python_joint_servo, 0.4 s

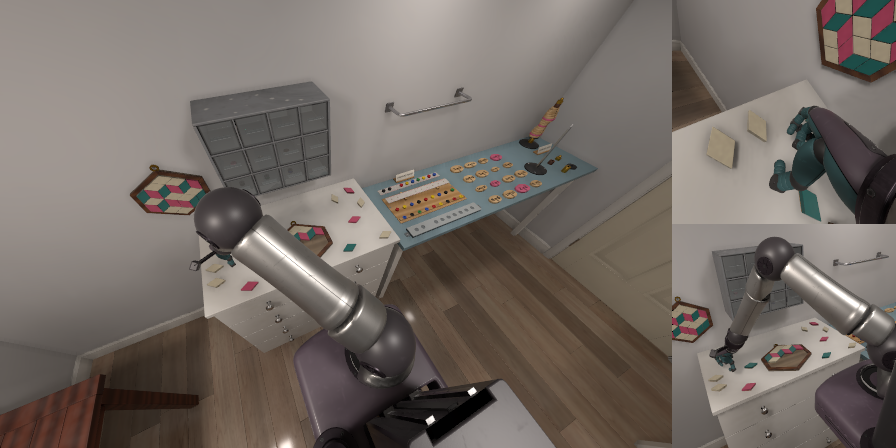R joints -37 57 -9 86 58 2 -48, 585 325 36, -1 0 -100, 90 43 -1, 28, tips 16 17 107, 16 77 108, 6 44 74, -10 40 66, -21 39 60. Torso joints 766. Base. Camera 12 124 796, 57 -26 -78, -42 -91 0
arm.servo_j([-0.654, 0.993, -0.153, 1.506, 1.018, 0.032, -0.836])
arm.gripper.move(0.028)
arm.move_thumb(0.016, 0.017, 0.107)
arm.move_index(0.016, 0.077, 0.108)
arm.move_middle(0.006, 0.044, 0.074)
arm.move_ring(-0.010, 0.040, 0.066)
arm.move_little(-0.021, 0.039, 0.060)
torso.move(0.766)
base.move(0.000, 0.000, 0.000)

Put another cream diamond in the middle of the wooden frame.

arm.servo_j([-0.899, 1.124, -0.410, 1.368, 1.079, 0.143, -0.630])
arm.move_middle(0.006, 0.044, 0.073)
arm.move_little(-0.021, 0.039, 0.059)
